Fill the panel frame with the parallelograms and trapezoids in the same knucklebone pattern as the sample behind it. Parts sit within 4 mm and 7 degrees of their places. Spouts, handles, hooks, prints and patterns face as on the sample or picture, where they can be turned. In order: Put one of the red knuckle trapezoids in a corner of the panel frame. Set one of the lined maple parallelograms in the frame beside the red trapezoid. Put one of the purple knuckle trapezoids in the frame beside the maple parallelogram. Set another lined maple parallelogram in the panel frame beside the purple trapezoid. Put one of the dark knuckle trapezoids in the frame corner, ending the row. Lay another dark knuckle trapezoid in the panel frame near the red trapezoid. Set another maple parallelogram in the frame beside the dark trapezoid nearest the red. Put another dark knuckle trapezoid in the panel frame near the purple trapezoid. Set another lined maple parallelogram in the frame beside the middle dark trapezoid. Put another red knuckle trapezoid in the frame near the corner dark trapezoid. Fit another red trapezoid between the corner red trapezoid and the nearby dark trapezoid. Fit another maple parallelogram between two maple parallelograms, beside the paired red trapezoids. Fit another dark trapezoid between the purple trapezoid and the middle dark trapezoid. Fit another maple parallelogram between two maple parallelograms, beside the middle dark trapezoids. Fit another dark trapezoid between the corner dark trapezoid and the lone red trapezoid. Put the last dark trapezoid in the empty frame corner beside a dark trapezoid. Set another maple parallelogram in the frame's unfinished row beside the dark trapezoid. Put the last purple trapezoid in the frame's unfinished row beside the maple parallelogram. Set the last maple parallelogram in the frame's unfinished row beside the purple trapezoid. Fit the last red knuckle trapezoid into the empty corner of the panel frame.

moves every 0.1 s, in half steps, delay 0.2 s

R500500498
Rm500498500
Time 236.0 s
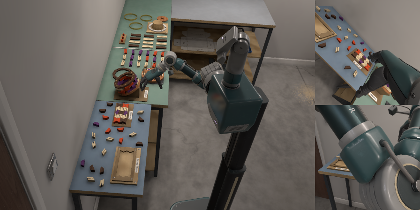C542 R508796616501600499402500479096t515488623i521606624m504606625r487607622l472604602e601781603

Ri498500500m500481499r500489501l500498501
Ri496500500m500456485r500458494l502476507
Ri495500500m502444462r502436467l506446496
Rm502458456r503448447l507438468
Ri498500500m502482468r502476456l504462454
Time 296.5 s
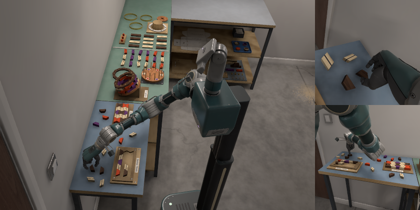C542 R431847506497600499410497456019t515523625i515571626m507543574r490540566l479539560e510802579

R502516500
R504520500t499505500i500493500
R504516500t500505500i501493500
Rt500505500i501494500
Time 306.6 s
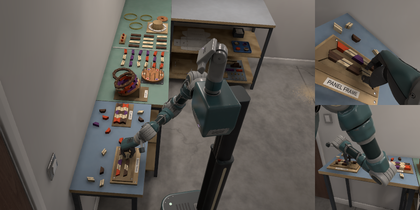C542 R478846524499600500400499506007t515530625i516559626m506545563r490542556l478541551e541816595

Rt502513497i502488496r500501499l500501499
hold
hold
R502502498t501507498i501494498
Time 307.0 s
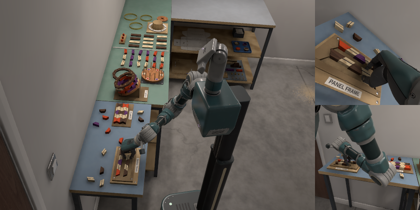C542 R478847524499600500400499506007t515530625i516559626m506545563r490542556l478542551e542816595

R500502498498500500500t499500500i500499500r500499500l500499501
R502502498t500499500i500501500
R502500500t500498500i500501500
R502494500t500498500i500502500
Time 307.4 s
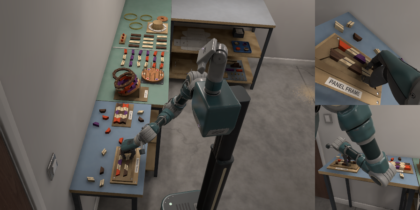C542 R478848524499600500400499506008t515529625i516560626m506545563r490543555l478542551e542816595

R502486500t500497500i500503500
R496474508500504500500t500493499i499510499m500499504r500499504l501500501
R488466520502508500500r500499503l501498505e484492510
R474462542502510502500t500498499m500499508r500499507l500499504e480486522
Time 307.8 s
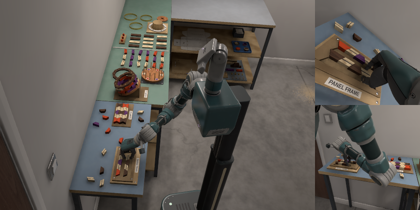C542 R478847524499600499400499506012t515527625i516562626m506545563r490542556l478541551e542816595

R464464560500512502500t500501500m500500505e484482534
R454478576500514500500m500500504r500500503l500500502e492478542
R450490584500516500500m500500502r500500502e494476544
R447498588502516502500i500499500m500500502r500500502l501500502
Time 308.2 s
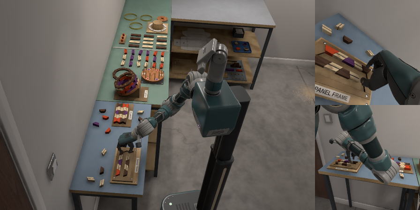C542 R473840531498600500401498512020t515522624i515571625m506544570r490540562l478540555e539814599

R447500588502516502500m500500502r500500502
R448508586500516502500m500500502r500500502l500500502
R448520586500518502500m500500502
R450526586502518502500l500500501
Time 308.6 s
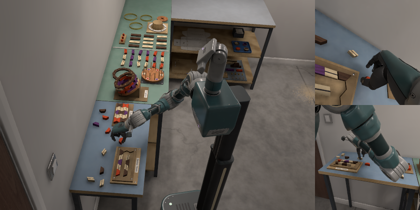C542 R462839549498600500403498523019t515523624i515571625m507544572r490540565l478540557e538809607

R450524582502516500500l501499501e496480524
R454522576502516500500e492482520
R458520566500514502500
R472518548500512502500
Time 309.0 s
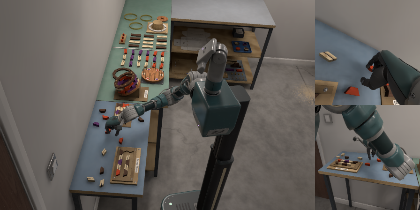C542 R451844566498600501406498534019t515523624i515571625m507543574r490540566l478540559e538806612

R482510532502508502500
R494504514
hold
hold
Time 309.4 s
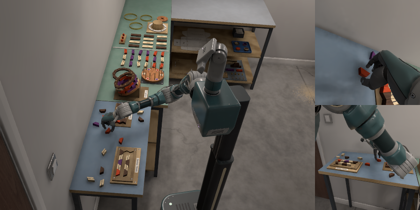C542 R445847576498600501409497542019t515523624i515571625m507544574r490540566l479539559e537804614

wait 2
R502508498t500503500i500497500
R502518498t500505500i500494500
R504518496
R504510498t500504500i500494500
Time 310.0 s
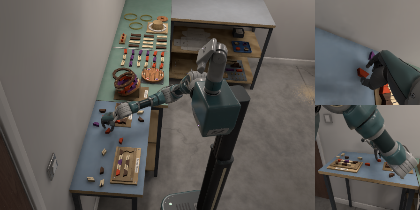C542 R444848578497600502410497542019t515523624i515571625m507544574r490540566l479539559e537804614

Rt500504500i501494500
Rt500504500i501494500
Rt500504500i501494500
Rt500502499i500497499
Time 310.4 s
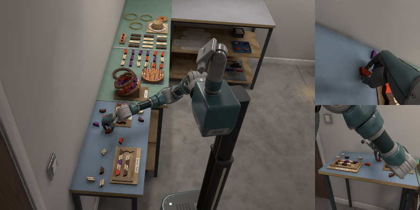C542 R444851577497600502409497542009t515529624i515563626m507544574r490540566l479539559e538805613

R502488498t500506498i501493497m500500499r500500499l500500499
R502474498t501510497i502489496m500500497r500500497l501500497
R506456492498498500500t501512497
R514448482498494500500m500500497r500500497
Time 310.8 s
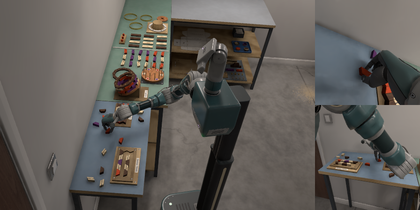C542 R444851577497600502409497542007t515530624i516560626m507544574r490540566l479539559e538805613

R528452464500490500500m500500497r500500497l501500497
R542460446502486500500m500500497
R556478426500482500500m500500497r500500497e510504498
R567492412500480500500m500500497r500500497l500500498e514512492
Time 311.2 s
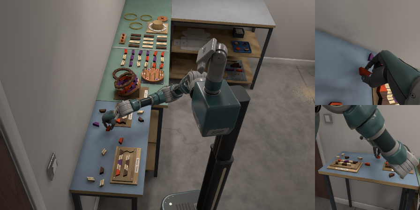C542 R446842574497600501408497539006t515531624i516560625m507544570r490540562l479539556e537803615

R573500406500478500500e514518484
R575500404500478500500m500500497r500501497l500501498e514522478
R573502406500478500500e512522474
R571508408500478498500e512522470
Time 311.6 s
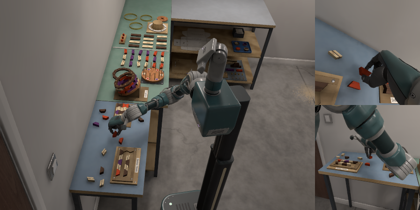C542 R459839558497600501404496527006t515531624i516560625m507544566r490540559l479539553e540806613

R562512416500480498500m500501498r499501499l500501499e512520472
R554514428500482500500
R542514448500486500500
R528512466500488500500t502511497r500502499l500501500
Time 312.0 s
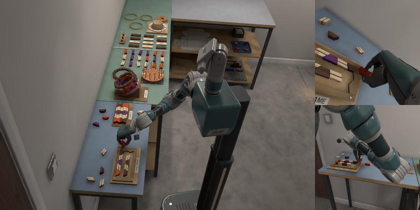C542 R473840540497600501401497512006t515531624i516560625m507544564r490541557l479540552e542810607

R514506482
R506502492
hold
hold
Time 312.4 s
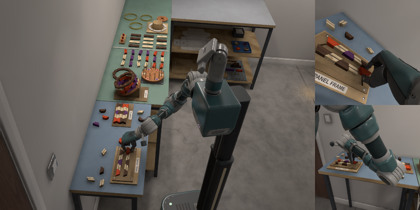C542 R479842533497600500400497504007t516531624i516560625m507545563r490542556l478541551e544812604

R502502500500502498500
R502504502
R502506500
R502508500
R502510496
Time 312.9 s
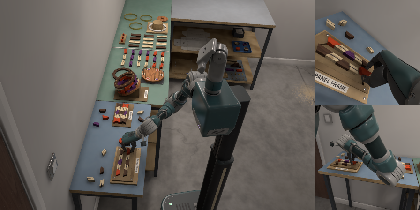C542 R479843533497600500400497504007t516531624i516560625m507545563r490543556l478542551e544813603

R502510494
R502510494
R502512498
R504512500
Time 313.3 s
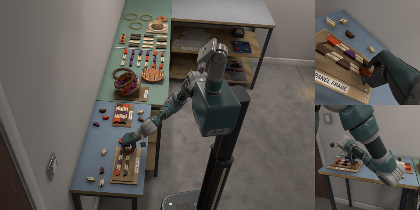C542 R479845533498600500400498505007t516531624i516560625m507545563r490543556l478542551e544813603

R504508500
R504504500
hold
hold
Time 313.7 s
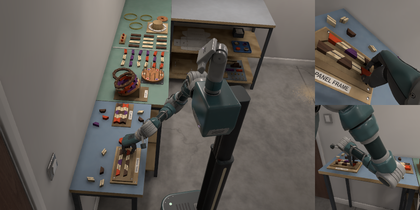C542 R479847532498600500400498505007t516531624i516560625m507545563r490543556l478542551e545813603

hold
R500502498502502498500t501506499i501495499
Rt499500500i500499500
R500502496502502498500t500499500i500501500
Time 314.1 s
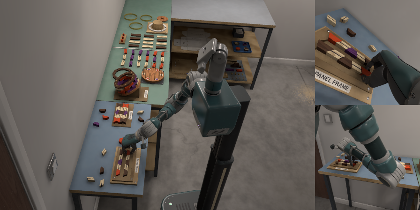C542 R479847533498600500400498505007t516531624i516560625m507545563r490543556l478542551e545813603

Rt500498500i500501500
R502492498t501498500i500502500
R502484500t500497500i499503500
R502470500t500494500i499508500m500498503r500500503l500499501
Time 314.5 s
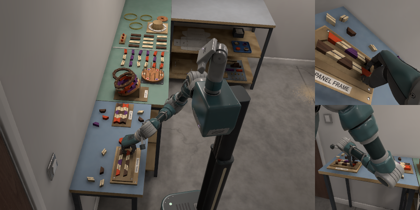C542 R479848532499600502400499506010t516529624i516562626m507545563r490543556l478542551e545814602

R502464498t499496500m500498505r500499504l501498505
R502460498m500499507r500497505l500499504
R502462498m500500506r500498505l500499503e482494502
R502474498m499501506r500500504l500500502
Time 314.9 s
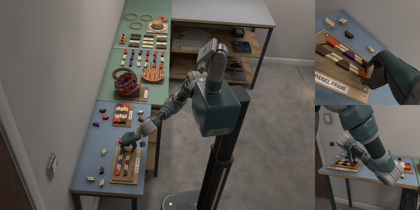C542 R479842533499600501400499506017t516524625i515569626m507543567r490542559l479540554e543813602

Rr500501503
Rr500500502l500500502
Rm500500501r500500502
Rm500500501l500500502
Rt500499500i500502500r500500501
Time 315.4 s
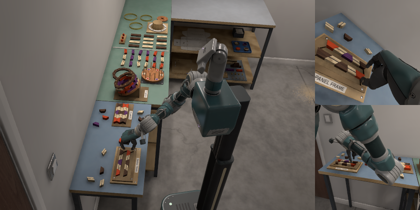C542 R479838532499600502400499506019t515524625i515570626m506544573r490541565l478540558e541813602

Rt500491501i499510501
Rt500479502i499523501
Rt500471500i500530499
Rt500473497i501524496l501499501
hold
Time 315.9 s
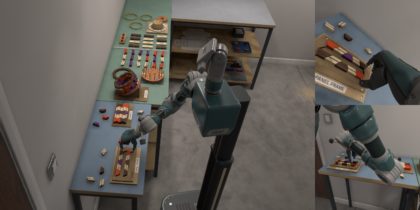C542 R479838532499600502400499506041t515510627i514587628m506544574r490541566l478540559e541813602

hold
hold
hold
hold
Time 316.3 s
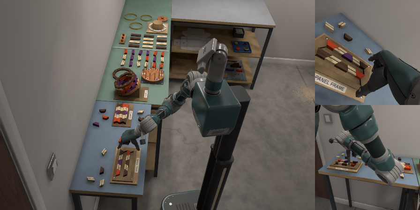C542 R479838532499600502400499506070t515488623i516601625m506544574r490541566l479539560e541813602

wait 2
R496498508500490500500t500509501i499497500
R490498520500482500500t500514501i499491500
R482498536500476500500t500515500i500490500
R474498548500474500500t500512494i500494499
R468498558500470500500t500512487i500493491
